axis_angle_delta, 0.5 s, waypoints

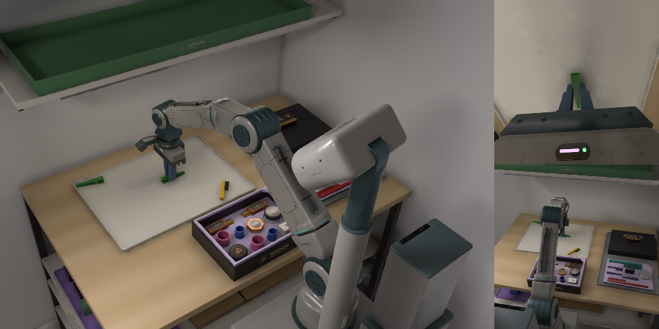R 682 71 21, 0 0 -100, 100 0 0, 12. Base. Camera -473 721 1145, 60 -49 -63, -61 -79 4

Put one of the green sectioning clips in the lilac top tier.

position: -4.4 -5.4 3.5; gripper: 0.0
base: 0.0 0.0 0.0
